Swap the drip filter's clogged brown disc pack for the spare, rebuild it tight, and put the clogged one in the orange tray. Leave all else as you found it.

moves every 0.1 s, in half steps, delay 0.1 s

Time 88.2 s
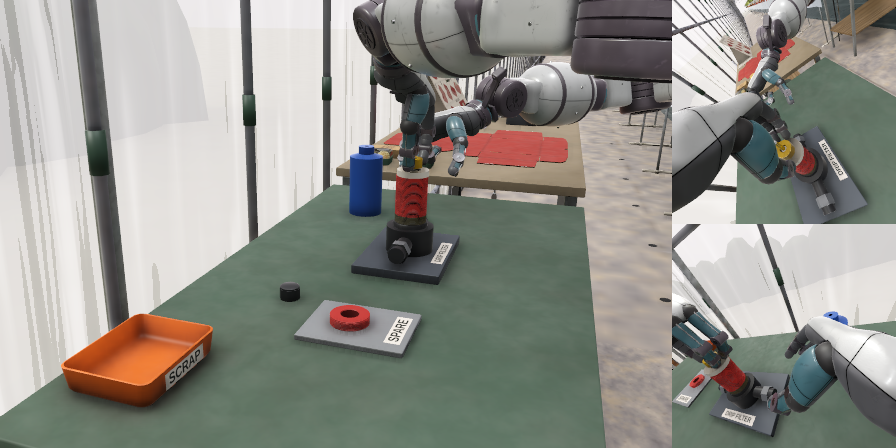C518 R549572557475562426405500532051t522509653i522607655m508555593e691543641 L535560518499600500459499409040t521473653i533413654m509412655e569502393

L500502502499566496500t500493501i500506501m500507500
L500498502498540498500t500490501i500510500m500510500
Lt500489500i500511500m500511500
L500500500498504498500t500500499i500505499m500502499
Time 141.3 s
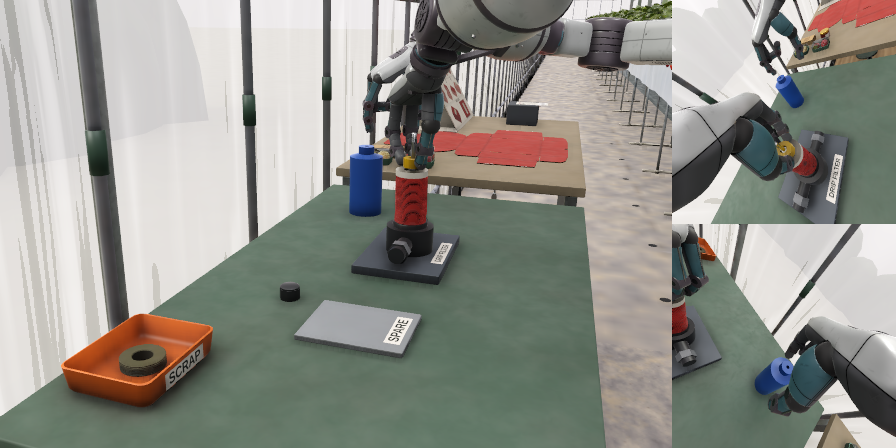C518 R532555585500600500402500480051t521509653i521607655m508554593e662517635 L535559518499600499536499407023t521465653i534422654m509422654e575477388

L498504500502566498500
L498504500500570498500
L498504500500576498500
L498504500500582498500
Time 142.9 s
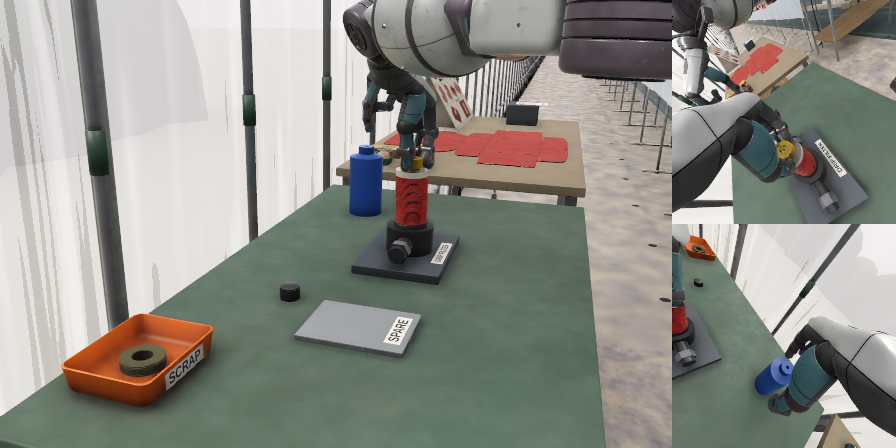C518 R532555585500600500402500480051t521509653i521607655m508554593e662517635 L535560518500600498464498407036t521471653i534415654m509415654e567502398

L500498498502424502500
L500500498502430502500m500499500e519450465
L498500500502434502500
L500498500500436502500
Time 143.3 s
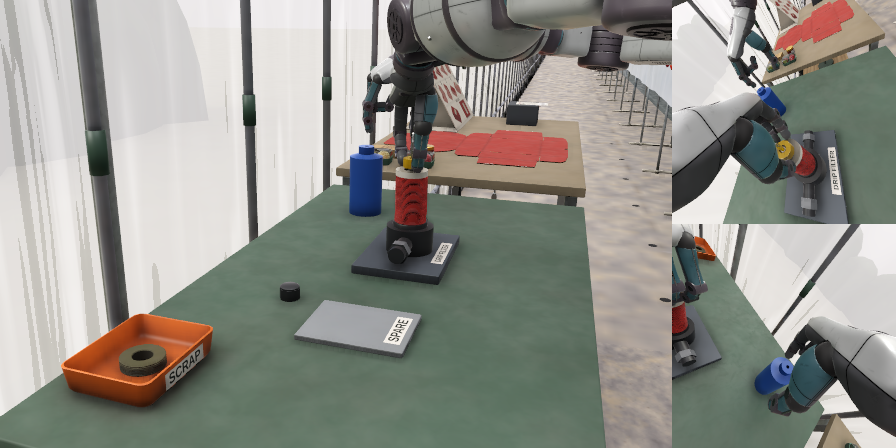C518 R532555586500600500402500480051t521509653i521607655m508554593e662517635 L535560518501600499517499402040t521472653i534412654m509413654e572492387

L500498498500436502500
L500498500501436504500e502492500
L500500500501432504500e495514505
L498500498498428502500
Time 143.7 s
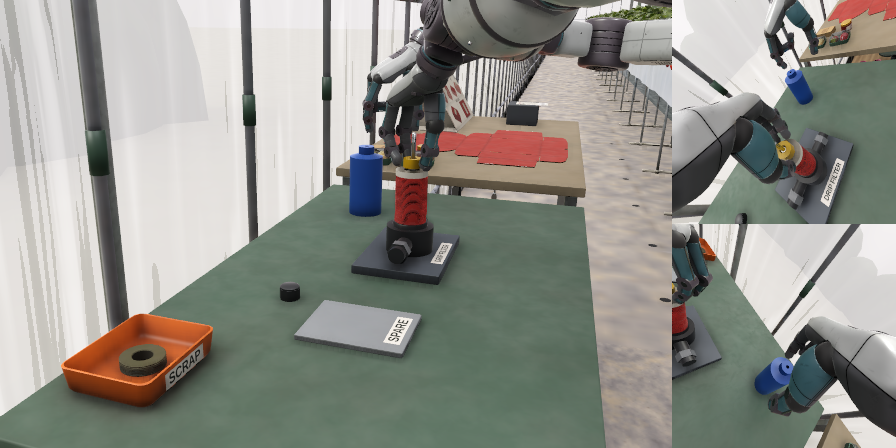C518 R532555586500600500402500480051t521509653i521607655m508554593e662517635 L536560518501600500560499420040t521472653i534412654m509412654e573485386

L498496500498422502500
L500500502498412502500e484478559
L500500502498404502500
L498496500497398503500e479478601
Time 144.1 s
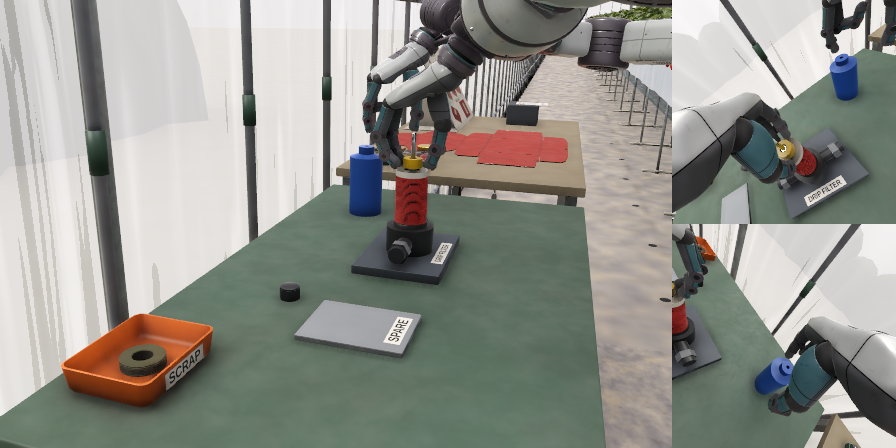C518 R532555585500600500402500480051t521509653i521607655m508554593e662517635 L535560518501600501594499467040t521472653i534412654m509412654e571484393

L498496500497394503500
L500496502497390503500e483490617
L502500502496390501500e488492621
L502500502494392499500e504454626
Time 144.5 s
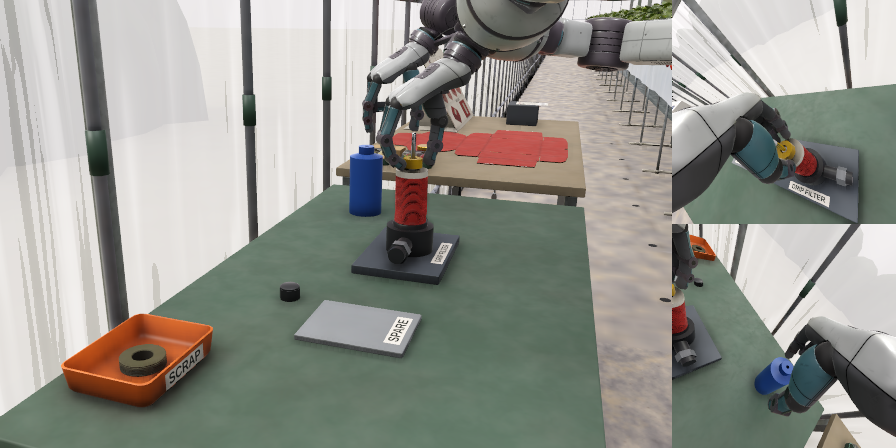C518 R532555586500600500402500480051t521509653i521607655m508554593e662517635 L535560518501600502590499543040t521472653i534412654m509412654e567482414

L502500500494392499500e521418631
L500492500494390501500e530416624
L500492500496394501500t500499500i500501500m500501500e522456600
L498494502496416501500t500495500i500504500m500504500e510496561
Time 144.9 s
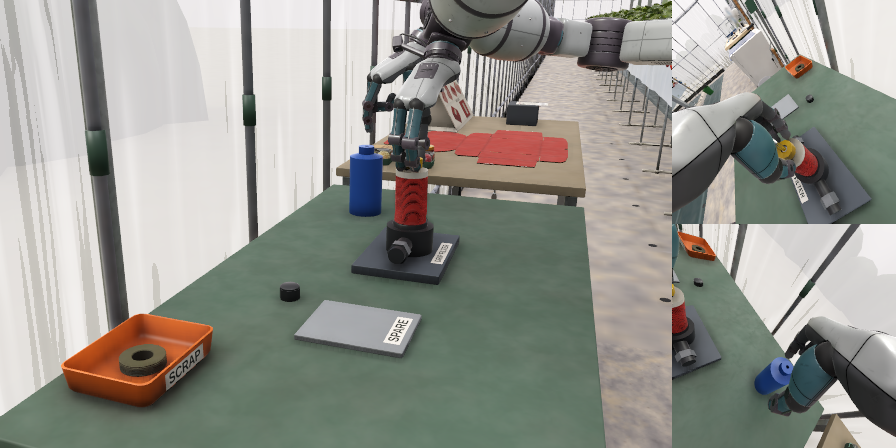C518 R532555586500600500402500480051t521509653i521607655m508554593e662517635 L535560518500600501533499594040t521472653i534412654m509412654e570470438

L498498500498440498500t500492500i500508500m500508500
L498500498498468498500t500490500i500510500m500510500
Lt500499500i499500500m501500500
Lt502491498i499501499m500501499
